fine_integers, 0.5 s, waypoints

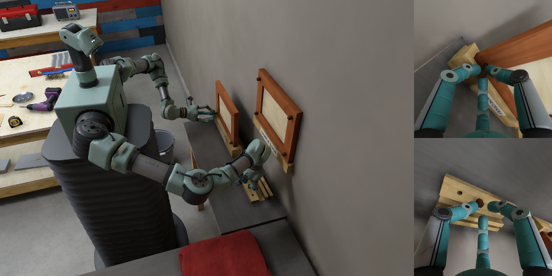R 587 -143 859, -3 24 -97, -15 96 25, 20, tips 0 -18 146, 15 8 147, -16 9 147. L 486 361 867, 95 13 -27, 26 4 96, 10, tips 0 13 146, 11 -6 146, -12 -7 146. Base. Camera 366 -965 1841, 5 76 -65, 99 -11 -5
58672,-14295,85928,2419,-30936,-3860,2000,0,-1820,14643,1522,848,14658,-1592,919,14676,48649,36051,86700,13169,15234,11532,1014,0,1305,14623,1105,-594,14631,-1173,-690,14613,0,0,0

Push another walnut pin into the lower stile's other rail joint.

58674,-14293,85929,2419,-30938,-3870,2004,0,-1823,14639,1504,876,14651,-1561,946,14642,49905,36318,86680,13152,15228,11526,0,0,863,14416,603,-291,14438,-696,-456,14397,4,-14,-1
